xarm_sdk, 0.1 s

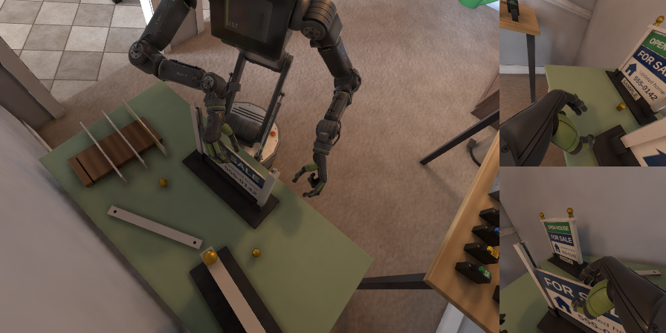R 504 135 238, 23 71 -67, 97 -17 15, 36, tips 15 21 124, 21 72 125, 4 72 126, -13 73 121, -28 74 109. L 456 393 116, 67 -47 -57, -48 -86 14, 47, tips 15 -16 124, 24 -78 126, 6 -78 125, -10 -40 66, -21 -39 59. Base. Camera 867 275 961, -43 -9 -90, -38 92 10
right.set_servo_cartesian([503.7, 135.3, 237.7, 167.5, -46.9, 89.2])
right.set_gripper_position(318)
right.move_thumb(14.9, 21.1, 124.4)
right.move_index(21.0, 71.7, 125.0)
right.move_middle(3.8, 72.2, 125.5)
right.move_ring(-12.7, 73.0, 121.4)
right.move_little(-28.0, 74.4, 109.5)
left.set_servo_cartesian([456.5, 392.8, 116.2, 166.3, -53.9, -18.1])
left.set_gripper_position(412)
left.move_thumb(14.8, -16.1, 124.1)
left.move_index(23.5, -77.8, 125.8)
left.move_middle(6.3, -77.5, 125.5)
left.move_ring(-9.9, -40.1, 65.9)
left.move_little(-21.0, -39.2, 59.5)
base.move(0.0, 0.0, 0.0)

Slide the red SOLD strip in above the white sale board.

right.set_servo_cartesian([503.6, 135.6, 241.3, 167.6, -46.9, 89.0])
right.set_gripper_position(319)
right.move_thumb(14.8, 20.8, 124.4)
right.move_index(21.0, 71.9, 125.0)
right.move_middle(3.8, 72.4, 125.6)
right.move_ring(-12.7, 73.0, 121.3)
right.move_little(-28.0, 74.6, 109.5)
left.set_servo_cartesian([456.4, 393.0, 116.2, 166.3, -53.8, -18.2])
left.move_thumb(14.7, -16.2, 124.1)
left.move_index(23.9, -78.6, 125.3)
left.move_middle(6.3, -78.4, 125.0)
left.move_ring(-9.9, -40.6, 65.7)
left.move_little(-21.3, -39.2, 58.8)
base.move(-0.1, 0.2, 0.0)
